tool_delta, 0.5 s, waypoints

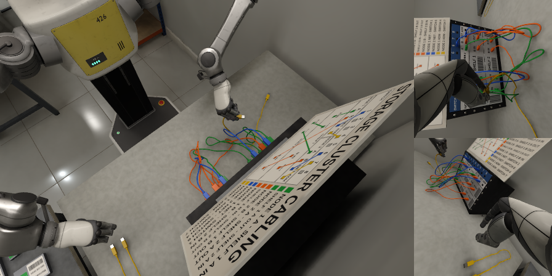R -325 748 -2, 25 97 4, 97 -25 -5, 8, tips 16 34 134, 17 68 135, 7 47 80, -11 43 71. L 109 746 399, 66 74 -13, 18 1 98, 0, tips 17 -39 134, 17 -62 136, 7 -48 68, -12 -47 60. Base. Camera 941, -1 93 38, 100 1 0

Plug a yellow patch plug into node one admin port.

R500500500500500500501t500500500i500501500m500501500r500500499 L481385465547505549499t505467485i507534482m500500500r500501500
